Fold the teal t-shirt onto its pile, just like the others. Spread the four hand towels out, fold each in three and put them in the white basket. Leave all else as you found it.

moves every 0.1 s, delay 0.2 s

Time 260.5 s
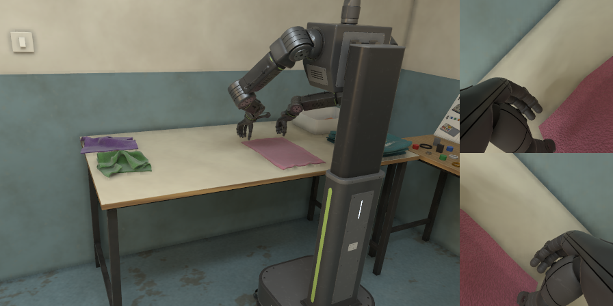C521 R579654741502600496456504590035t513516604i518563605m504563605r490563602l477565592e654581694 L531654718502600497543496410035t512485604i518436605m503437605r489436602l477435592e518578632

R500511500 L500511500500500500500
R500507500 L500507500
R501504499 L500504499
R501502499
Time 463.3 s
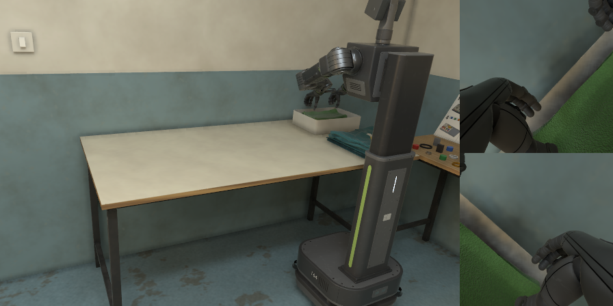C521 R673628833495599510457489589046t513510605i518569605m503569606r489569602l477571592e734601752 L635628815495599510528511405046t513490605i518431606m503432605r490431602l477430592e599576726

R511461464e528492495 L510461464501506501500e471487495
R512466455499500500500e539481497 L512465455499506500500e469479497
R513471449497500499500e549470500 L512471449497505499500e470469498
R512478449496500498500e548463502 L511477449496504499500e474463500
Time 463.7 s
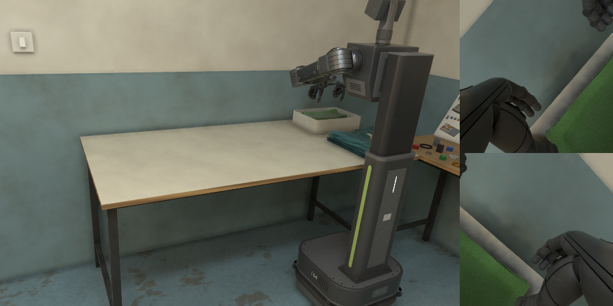C521 R676615823494599513457486589046t513510605i518569605m503569606r489569602l477571592e743599750 L638615805494599513522514403046t513490605i518431606m503432605r490431602l477430592e590572724

R510485455495500498500e541463503 L509485455495503499500e480463502
R507491469e526473503 L505491469e489474502
L502496483e495486501
Le499494501
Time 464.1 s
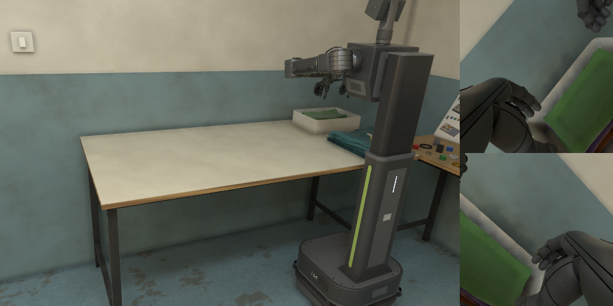C521 R680609809496599509457490590046t513510605i518569605m503569606r489569602l477571592e757588751 L642609791496599510518510402046t513490605i518431606m503431605r490431602l477430592e582561724

hold
hold
hold
R499499494t500494500i500505500m500506500r500505500l500503500 L492499491t500506500i500494500m500494500r500494500l501496500e492493497
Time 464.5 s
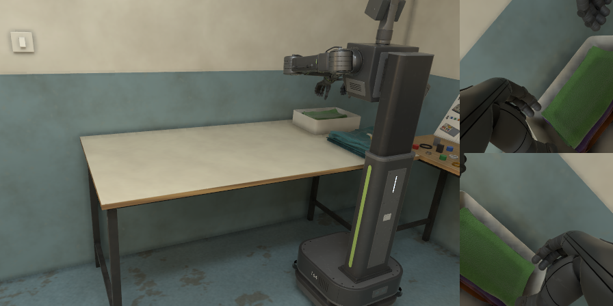C521 R681608808496600508457491590046t513510605i518569605m503569606r489569602l477571592e759586751 L642609789496600508518509402046t513490605i518431606m503431605r490431602l477430592e582559725

R499498490t500489500i500511500m500511500r500511500l500507499e505494501 L483498483500499500500t500511500i500489500m500489500r500489500l500492498e482484493
R498498486501500500500t500484500i500515500m500516500r500513500l500510497e507491500 L471498474501497500500t500516500i500484500m500484500r500485500l500489496e472472488
R498497483t500484498i500513499m500516499r500516500l500512495e509489500 L462497468501496500500t500516499i500486499m500484500r500487500l500491496e468462484
R497497481t500490498l500510495e508490500 L457497464501495500500t500510498i500491498e467455480
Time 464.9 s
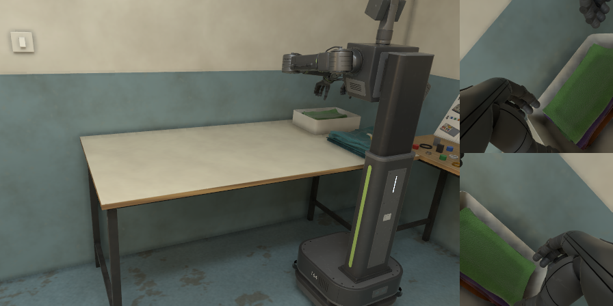C521 R681608806496600508457491590067t512500605i518580606m503579606r489579603l477578591e760585751 L638608785496600509519509402067t513500605i518420606m503421606r490420603l477423591e577555723

R497497481501499500500i500505499e507491500 L455498462501495500500r500494500e470451478
R496498481501499501500e506492501 L454499462500494500500l499494497e473453476
R496498482501500501500e505493501 L453499462500493500500e472465471
R496499482e503494501 L453499463500493500500e469480466
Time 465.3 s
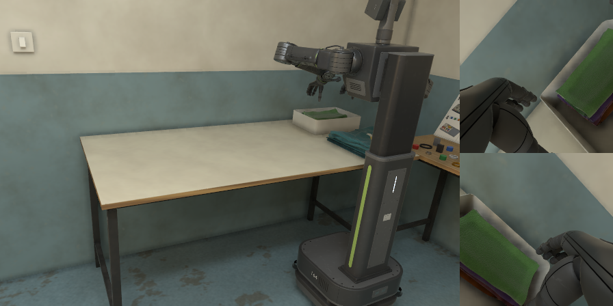C521 R680608800495599509457490589081t512490603i518589604m503590605r489590603l477588586e762582751 L624608774496599510524511404080t513510603i518413605m503410606r489410603l477416588e567541716

R495499482501500500500e502495501 L453499463501493500500l500498499e468491460
R495500482501500500500e501496502 L453500463501493500500e467497457
R494499483e501497502 L453500463501493500500e468499453
R494499484501500501500e499497503 L453500464501492500500
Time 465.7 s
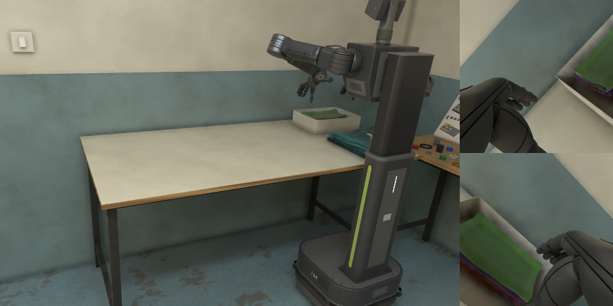C521 R678608795495599510457488589081t512490603i518589604m503590605r489590603l477588586e764580751 L610608762495599511532512406080t512510603i518413605m503410605r489409603l476412586e557536704

R494499485502500501500e499498503 L454500466501492500500e471507446
R495499487e499498503 L460500471501493500500
R496500489e499497503 L468500477501494500500
L480500485501496500500
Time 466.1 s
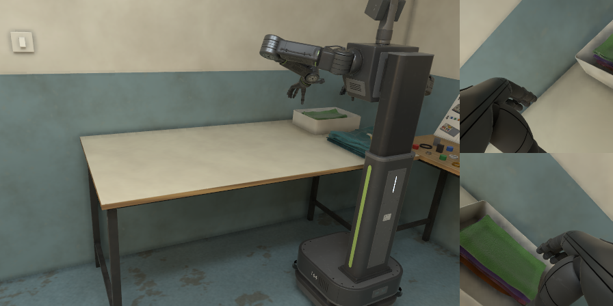C521 R676607790494599512457486589081t512490603i518589604m503590605r489590603l477588586e764579752 L595608751495599512539513409080t512510603i518413605m503410605r490409603l476412586e548537687

hold
hold
hold
hold
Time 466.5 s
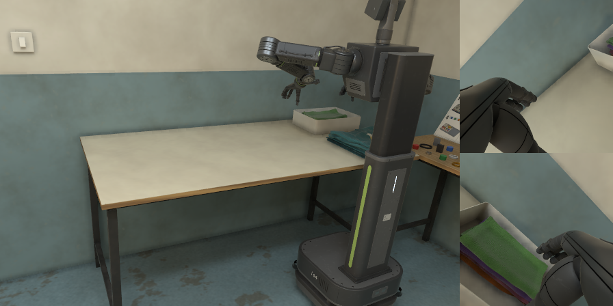C521 R676608788494599512457486589081t512490603i518589604m503590605r489590603l477588586e764578752 L590608747494599513543514411080t512510603i518413605m503410605r490409603l476412586e545538680

hold
R500499498
B499501500
B496507500
B491516500
B485526500
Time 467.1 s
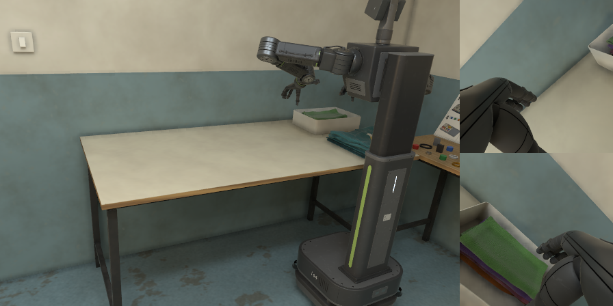C521 R676608788494599512457486589081t512490603i518589604m503590605r489590603l477588586e763578751 L590608747494599513543514411080t512510603i518412605m503410605r490409603l476412586e545538679

B479535500
B474543500
B470550500
B467555499
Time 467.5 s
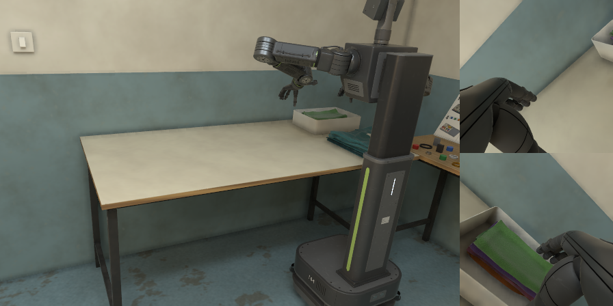C521 R668608777494599512457486589081t512490603i518589604m503590605r489590603l477588586e754578738 L582608736494599513543514411080t512510603i518412605m503410605r490409603l476412586e536538665

B466557499
B465557500
B466556500
B468554500
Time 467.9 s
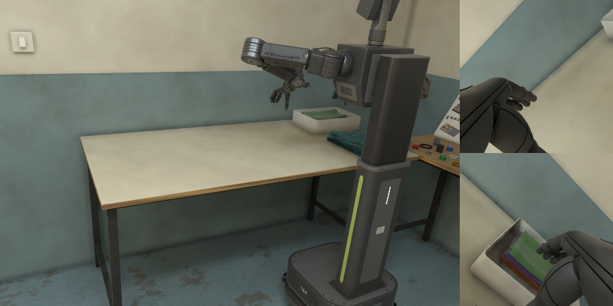C521 R653607754494599512457486589081t512490603i518589604m503590605r489590603l477588586e739578715 L567608713494599513542514411080t512510603i518412605m503410605r490409603l476412586e521538643

B471549500
B474543500
B479535500
B484526500
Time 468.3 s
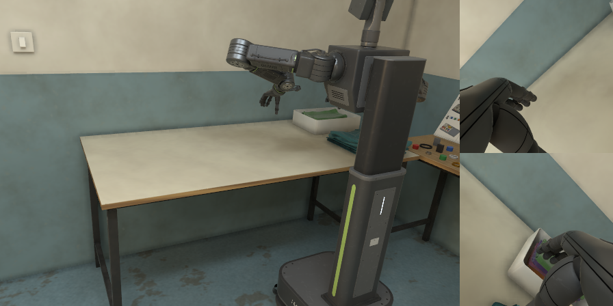C521 R639607732494599513457486589081t512490603i518589604m503590605r489590603l477588586e726578694 L553608691495599513542514411080t512510603i518412605m503410605r490409603l476412586e507538622

B490516500
hold
hold
hold
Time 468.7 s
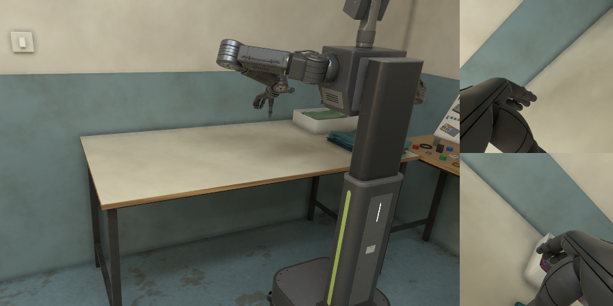C521 R633607722494599513457486589081t512490603i518589604m503590605r489590603l477588586e721578686 L547608681495599513542514411080t512510603i518412605m503410605r489409603l476412586e502538615

hold
hold
hold
hold
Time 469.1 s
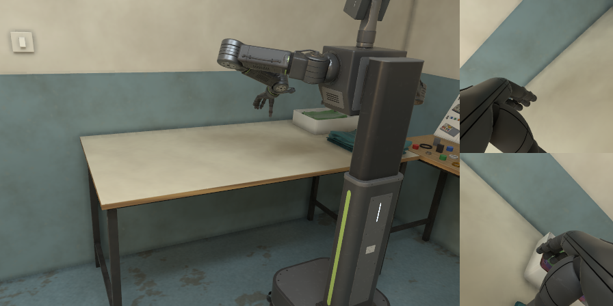C521 R633608723494599512457486589081t512490603i518589604m503590605r489590603l477588586e721578687 L547608683494599513542514411080t512510603i518412605m503410605r490409603l476412586e502538615

hold
hold
hold
hold
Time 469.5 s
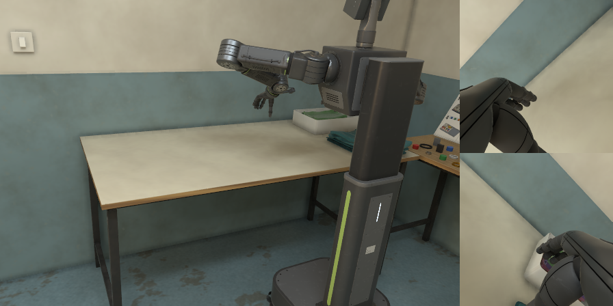C521 R633607723494599512457486589081t512490603i518589604m503590605r489590603l477588586e721578687 L547608682494599513542514411080t512510603i518412605m503410605r490409603l476412586e502538615

hold
hold
hold
hold
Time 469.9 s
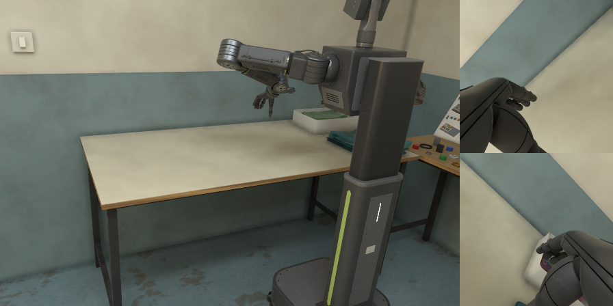C521 R633607723494599512457486589081t512490603i518589604m503590605r489590603l477588586e721578687 L547608682494599513542514411080t512510603i518412605m503410605r490409603l476412586e502538615

hold
hold
hold
hold
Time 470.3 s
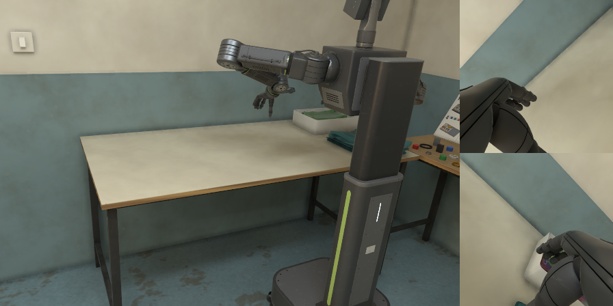C521 R633608723494599512457486589081t512490603i518589604m503590605r489590603l477588586e721578687 L547608682494599513542514411080t512510603i518412605m503410605r490409603l476412586e502538615

hold
hold
hold
hold
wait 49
done
